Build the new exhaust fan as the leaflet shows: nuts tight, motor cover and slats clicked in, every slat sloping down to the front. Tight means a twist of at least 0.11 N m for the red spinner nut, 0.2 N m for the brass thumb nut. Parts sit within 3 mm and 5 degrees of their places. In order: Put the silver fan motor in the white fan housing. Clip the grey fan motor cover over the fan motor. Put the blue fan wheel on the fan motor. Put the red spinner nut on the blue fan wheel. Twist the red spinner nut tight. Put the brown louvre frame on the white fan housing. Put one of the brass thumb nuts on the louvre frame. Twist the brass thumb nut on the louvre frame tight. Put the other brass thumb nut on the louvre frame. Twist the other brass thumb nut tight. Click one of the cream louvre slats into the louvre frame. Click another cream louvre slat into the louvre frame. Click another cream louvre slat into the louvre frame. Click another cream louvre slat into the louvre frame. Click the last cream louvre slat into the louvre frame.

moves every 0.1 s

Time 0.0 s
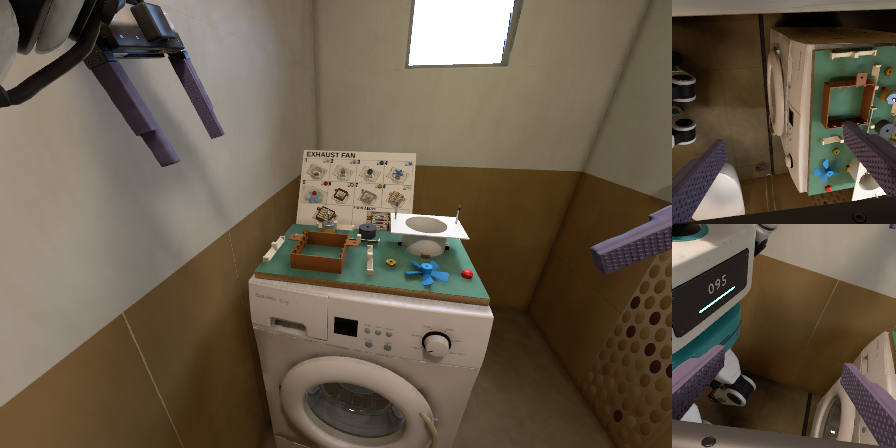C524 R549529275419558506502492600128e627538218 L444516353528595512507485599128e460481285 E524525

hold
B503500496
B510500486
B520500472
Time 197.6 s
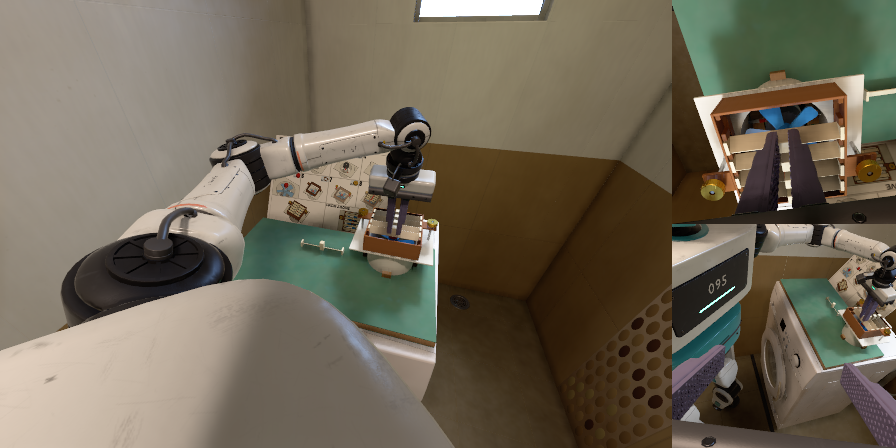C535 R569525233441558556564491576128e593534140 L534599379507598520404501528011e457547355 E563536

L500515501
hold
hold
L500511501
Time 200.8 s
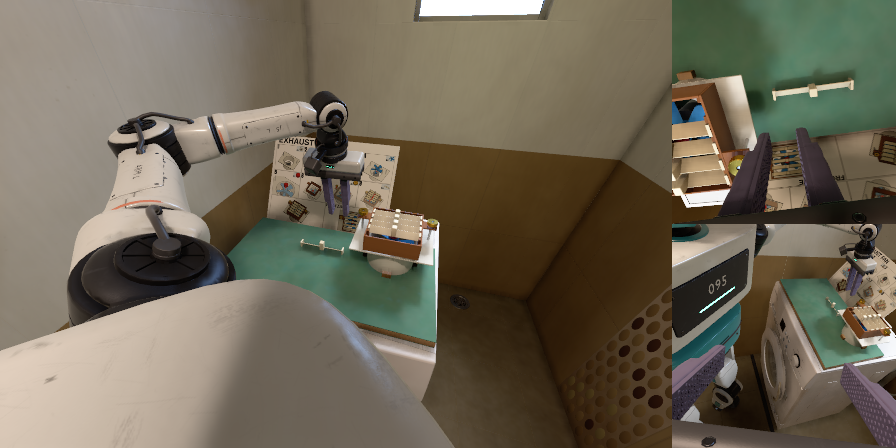C535 R569525233441558556564492576128e593534140 L497595394507598517404502528028e428536345 E563536

L467536505474501510500
L481539501481501508500
L491536499490500505500
L497524499496500503500
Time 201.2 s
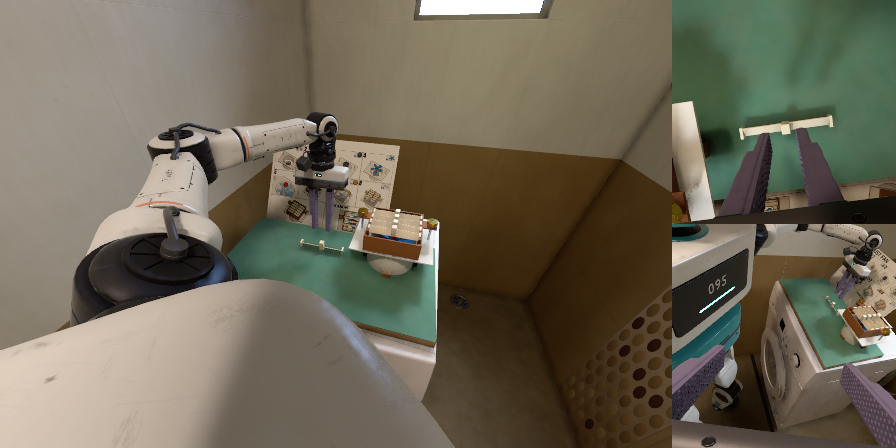C535 R569525233441558556564492576128e593534140 L487611395497599487404501529028e437541350 E563536

L500513500
L500505500
hold
L500500500
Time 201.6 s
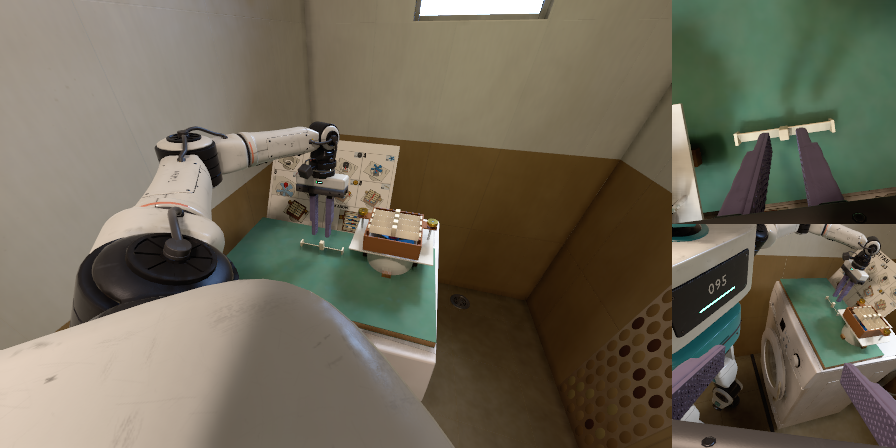C535 R569525233441558556564492576128e593534140 L487614395496599486404500529028e438542350 E563536

hold
hold
L500503500
L500508500
L500517500
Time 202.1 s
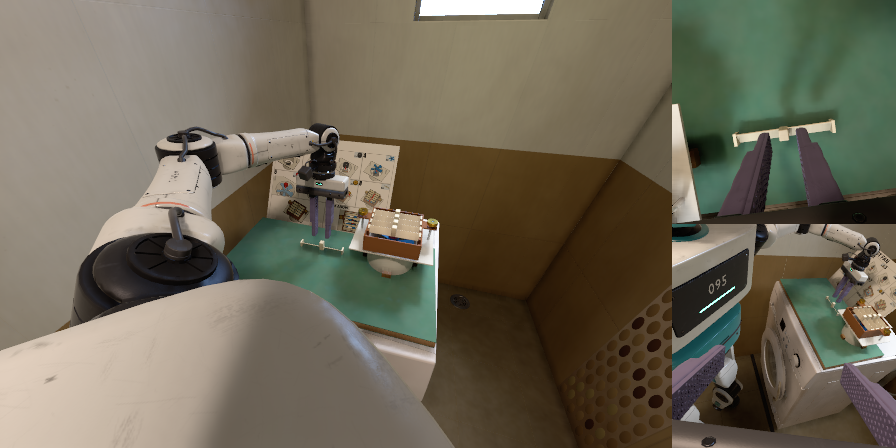C535 R569525233441558556564492576128e593534140 L487616395496599487404500529028e438542350 E563536

L500523499
L500519500
L500512500
hold
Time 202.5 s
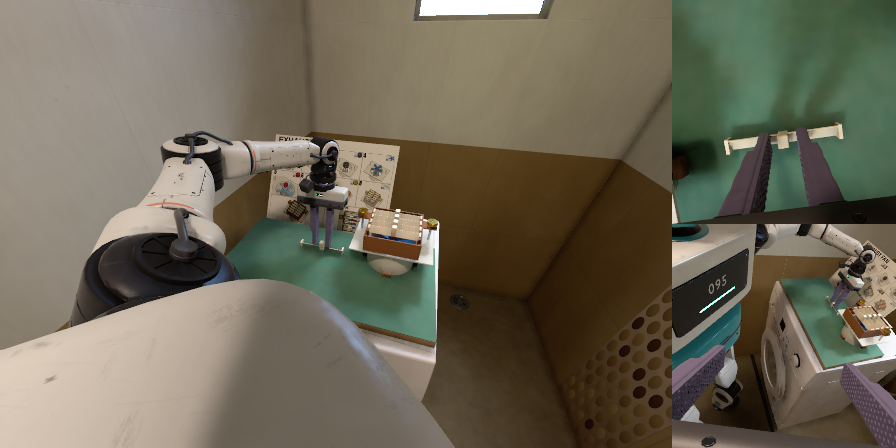C535 R569525233441558556564492576128e593534140 L487624395496599487404500529028e439544350 E563536

L501501500
L501500500500500500472
hold
hold
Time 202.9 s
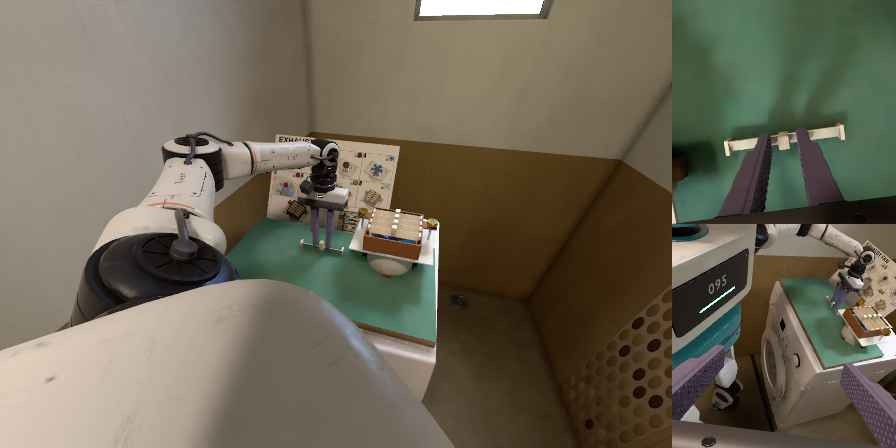C535 R569525233441558556564492576128e593534140 L487624395496599487404500529027e439544350 E563536

hold
hold
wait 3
L500497500
L500491500
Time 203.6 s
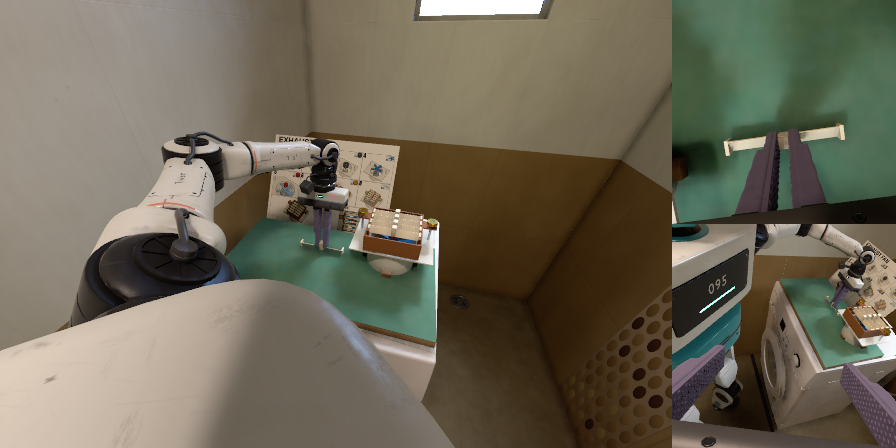C535 R569525233441558556564492576128e593534140 L487624395496599487404500529011e439544350 E563536

L500479500501500500500
L501467500502502499500
L505459499506509497500
L510456498510518495500
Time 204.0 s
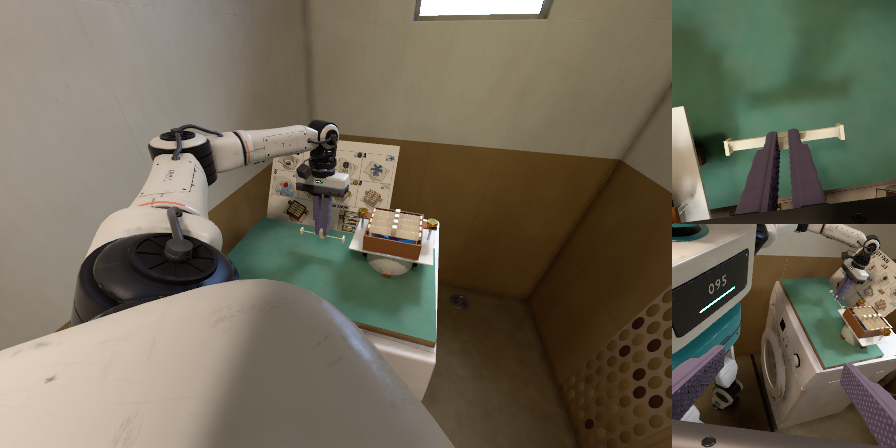C535 R569525233441558556564492576128e593534140 L488611395497600492406500534011e435540349 E563536

L515456496514528494500
L520459495517536495500
L522470495520541497500e482493491
L523482494520542500500
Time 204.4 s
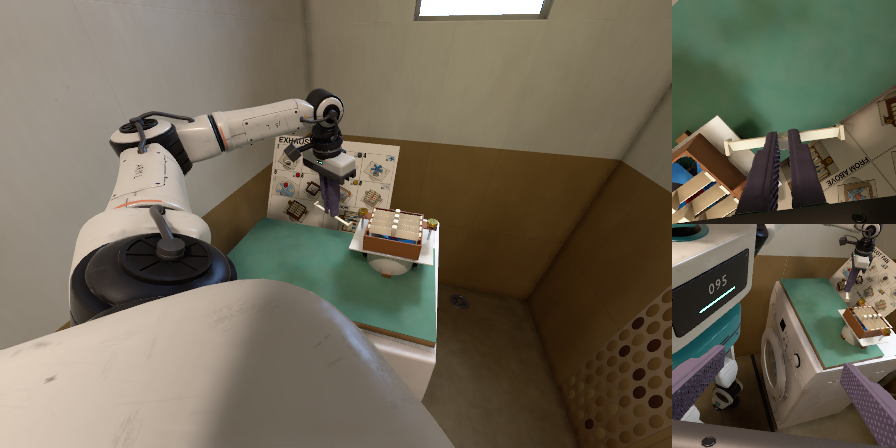C535 R569525233441558556564492576128e593534140 L496594393506598517435491575011e427536345 E563536

L523491492517542504500
L523496490513542508500
L523497490509541510500
L521498489506541512500
